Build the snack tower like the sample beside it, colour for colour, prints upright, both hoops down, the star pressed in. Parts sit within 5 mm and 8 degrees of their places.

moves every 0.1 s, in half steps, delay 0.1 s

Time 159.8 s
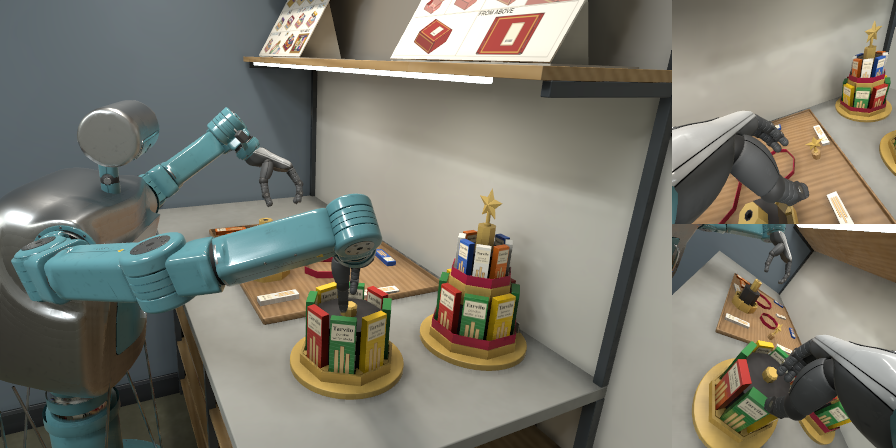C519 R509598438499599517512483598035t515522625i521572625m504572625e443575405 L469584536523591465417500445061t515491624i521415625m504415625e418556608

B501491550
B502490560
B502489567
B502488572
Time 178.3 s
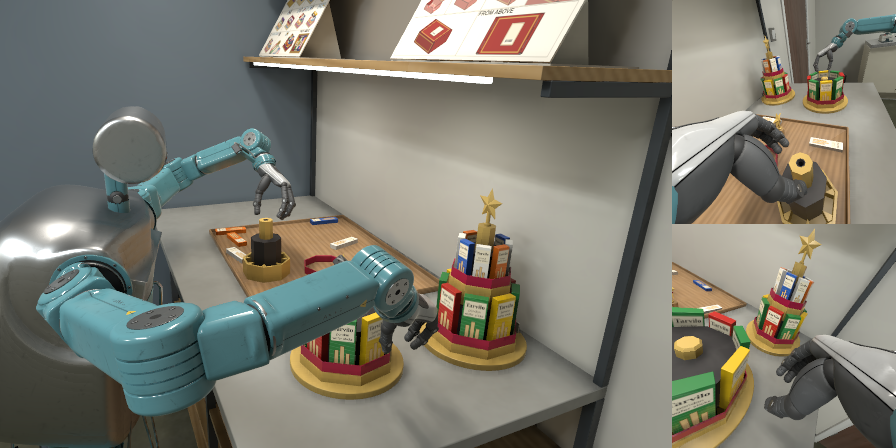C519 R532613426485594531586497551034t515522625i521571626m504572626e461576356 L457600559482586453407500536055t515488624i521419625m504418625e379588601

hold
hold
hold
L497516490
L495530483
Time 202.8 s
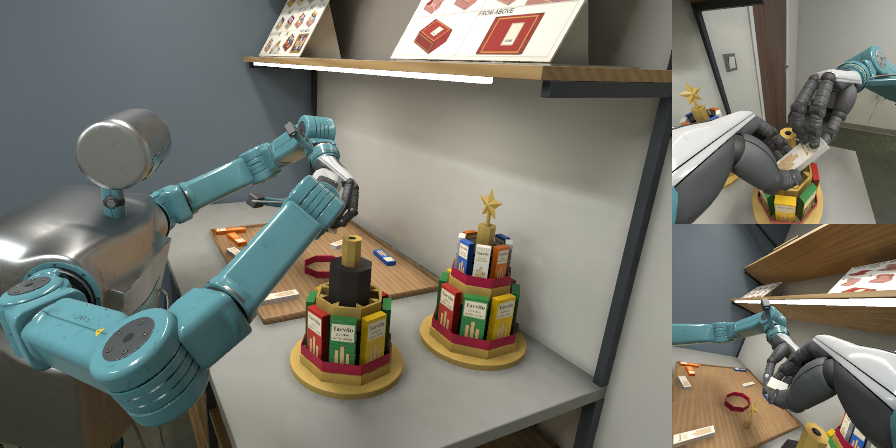C519 R493566459483571569536439571012t515532625i522559626m504561626e457579355 L498573469471577443411500546023t515473624i521436625m504435625e452568562

Rt501507498i499495498m500498499
Rt501512496i499494497m500498498
Rt501512496i500493497m500497498
Rm500496499
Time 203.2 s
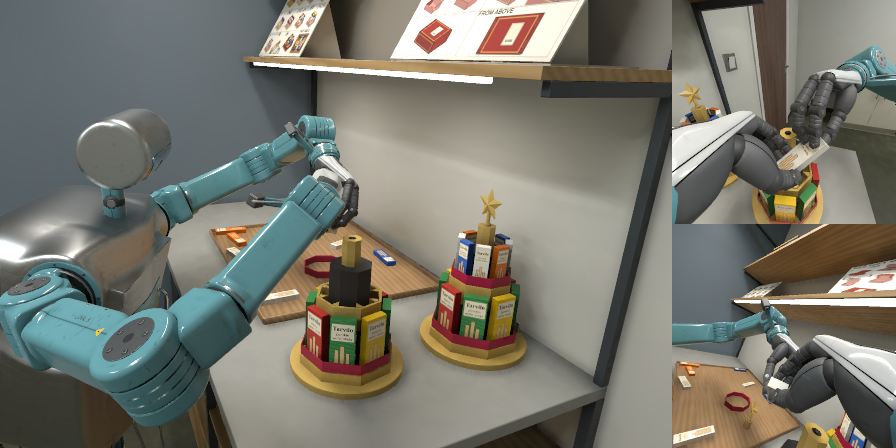C519 R493566459483571569536439571011t515533624i521558625m504561625e457579355 L498573469471577443411500546023t515473624i521436626m504435625e452568562

Rt501510497
Ri499492498 Lt501493498i500505498
Lt500498500i500502500m500501500
R500498500 L500498500t500501500i500499500m500499500
L500496500t500501500i500499500m500498500
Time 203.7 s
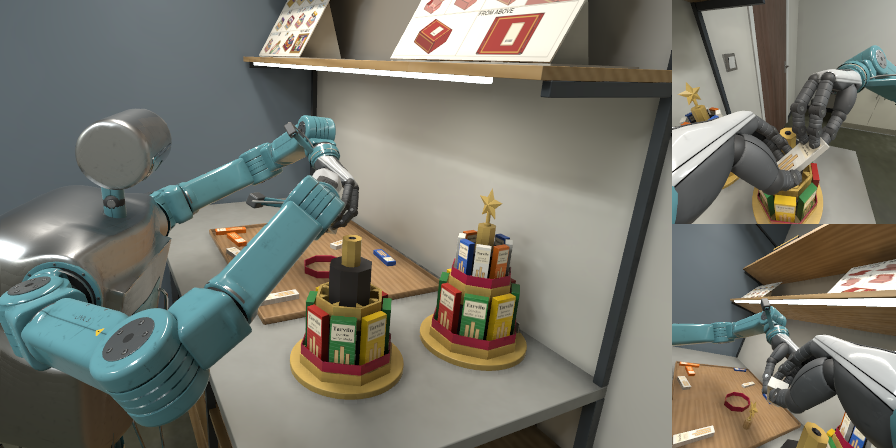C519 R493566459483570569536439571010t515534624i521558626m504561626e457579355 L498573469471577443411500546024t515474624i521435625m504435625e452568562

R499494498499502502500 L502492506t500501500i500498500m500498500
R500484485497504505500 L512482528502498501500t500502500i500498500m500497500
R501470475496508507500 L522476554504496501500t500505500i500493500m500494500
R512464476494516514500 L529492577511492501500t500507500i500491500m500492500
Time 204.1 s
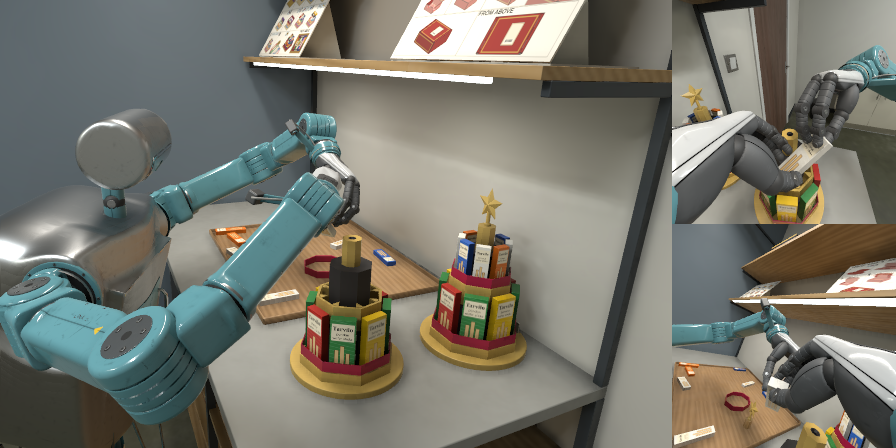C519 R493565458482571568538441571010t515534624i521558626m504560626e456578355 L499571471471577443411499545028t515476625i521433626m504432625e451567562

R523464487490522522500 L534518594518488503500t500505500
R532466495488524524500e490444515 L534536601520484504500e480504531
R536468496488526524500 L534544601520482503500e476502530
R536468496486526523500 L531546599521482500500
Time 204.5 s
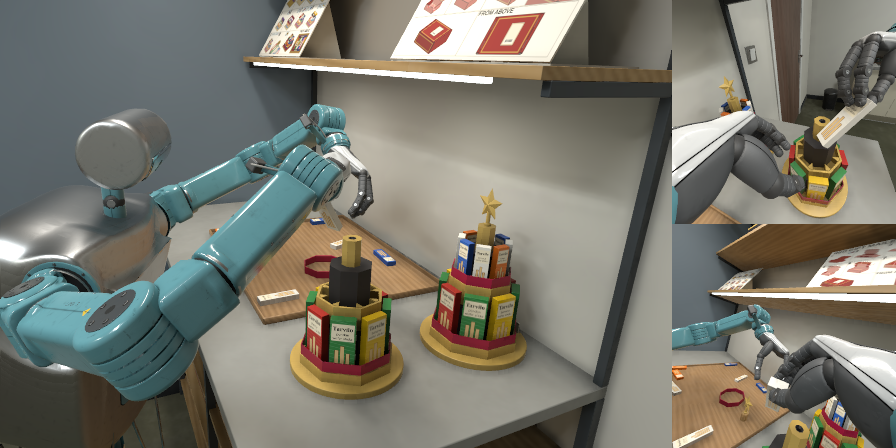C519 R497558454482573566555451568010t515534624i521558626m504560626e454569356 L506574490473582449408493538042t515482625i521425626m504425625e448568567

R535470498486526523500 L531548597521482502500
R537476499488528522500 L533552597521482502500
R537478499488528522500 L533552597521482500500
R537482497488528522500 L533550597521480500500
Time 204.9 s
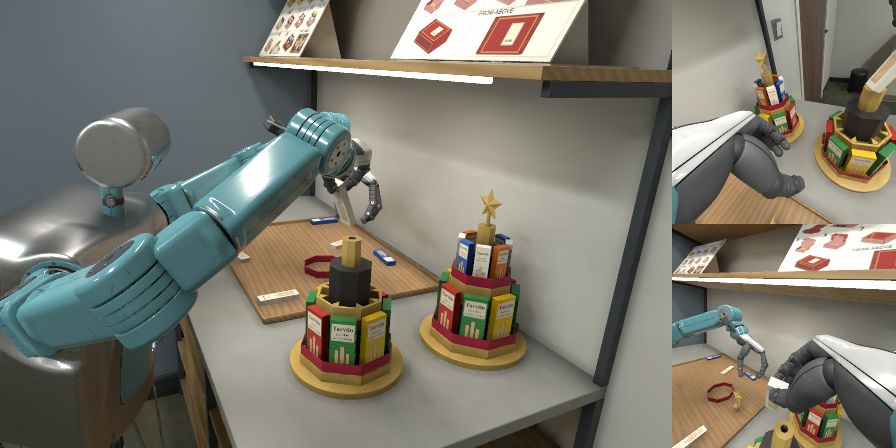C519 R505552453481575563574469559010t515534624i521558626m504560626e453558361 L513584511479588459404488524043t515482625i521424626m504425625e444570572

R535486498488526522500 L531550597521480500500e486506517
R537494497487528520500 L532550595520480498500
R537498497485528521500 L532548595520480496500
R537506499485528521500 L530552595520480498500
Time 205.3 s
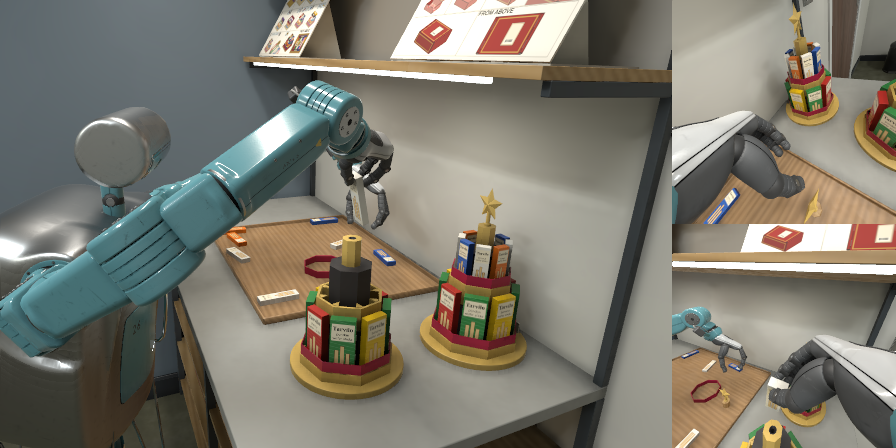C519 R512549452481578560588487545010t515534624i521558626m504560626e453551370 L520595531484594469401486508043t515482625i521424626m504425625e441572576

R537512499487528520500 L531550597518480499500
R537520497487528520500 L531550597518480497500
R535524498487528520500 L532550595519480494500e496514507
R535532500487528520500e508492550 L532552595519480494500e499510504
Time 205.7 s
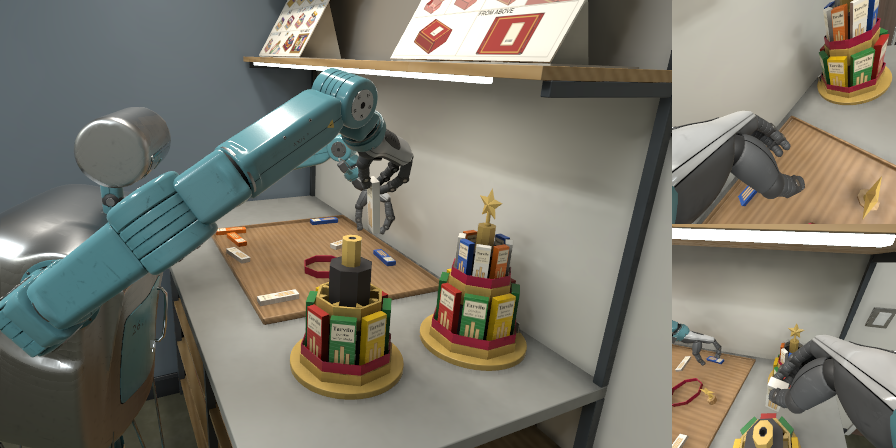C519 R520551452480580556596505527010t515534624i521558626m504560626e455547379 L527606552489597480401488492043t515482625i521424626m504425625e440576578

R537538499487528519500 L533550597517480495500
R533536499486528517500 L530548593517480493500
R529542498487528519500 L529554590517480493500
R523542500488526516500 L528554579515482494500
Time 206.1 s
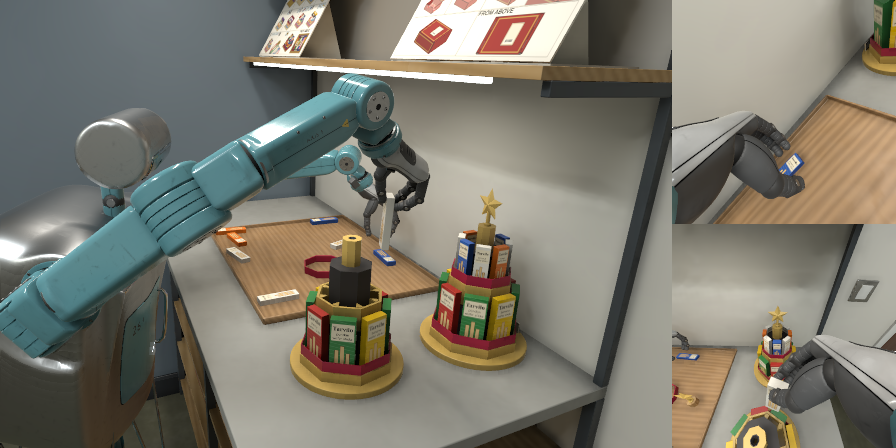C519 R527558451480582553598521506010t515534624i521558626m504560626e457546390 L533616573495599491403493476043t515482625i521424626m504425625e441579578

R513536500489522514500 L523548564513486494500
R492530502494514508500 L514544542507490496500
R476526503497506503500 L506542521503494497500
R479516500 L502528508
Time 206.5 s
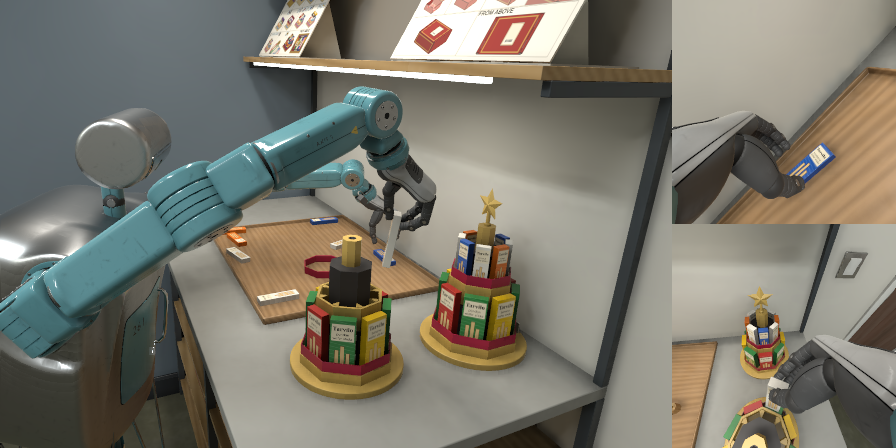C519 R530566452479584550595530489010t515534624i521558626m504560626e459547394 L538627587499600499406499466043t515482625i521424626m504425625e443584577

L500510500502500499500
hold
R501500502
hold
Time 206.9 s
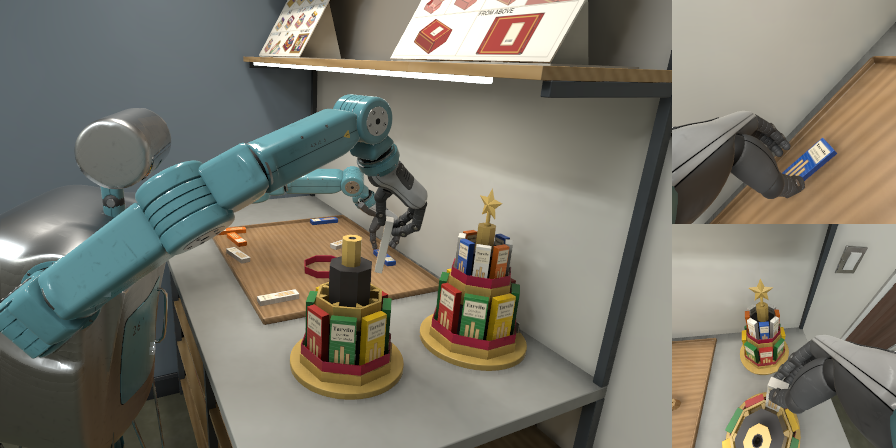C519 R527568452480584550595530488010t515534624i521558626m504560626e457546390 L539631588500600500406500465043t515482625i521424626m504425625e443586577

hold
R494518502501498496500 L500518500
R490536501499498490500 L500534500
R488542501499500490500e486496458 L500540500500498500500e501508502
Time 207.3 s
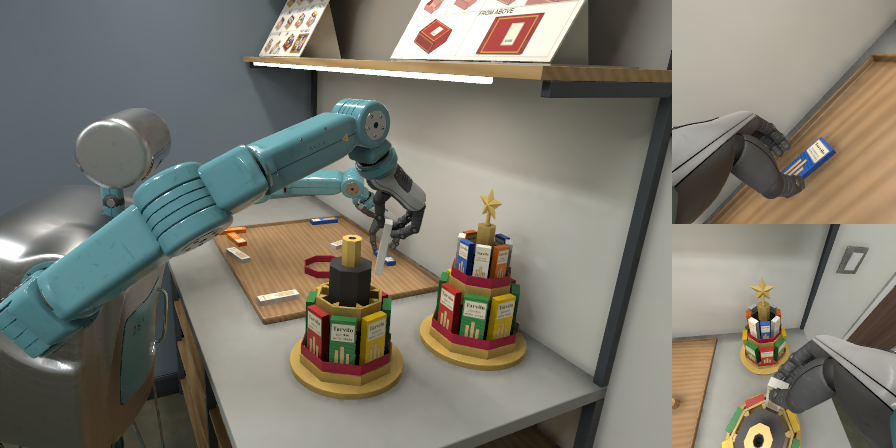C519 R526571452481585550595528489010t515534624i521558626m504560626e457546389 L539633588500600500406500465043t515482625i521424626m504425625e443586577

R488538501500500492500e487496469 L501532498
R488530501e492498479 L499518498
R492524500499500498500
R496512501
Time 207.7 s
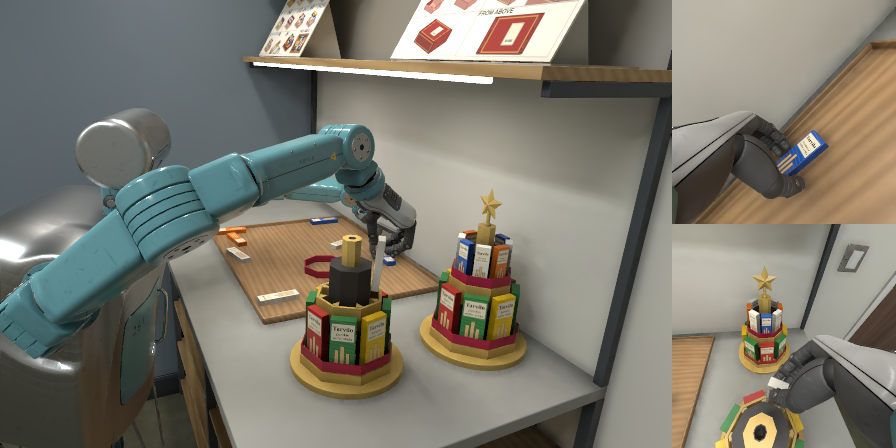C519 R524578452485586549597523489010t515534624i521558626m504560626e455546382 L539638587500600500407500464043t515482625i521424626m504425625e443588578

hold
hold
R498504499t500509498m500496498 Lt501493500i500506500m500505500
R496508499501500498500
R498514499 Li500506500m500505500
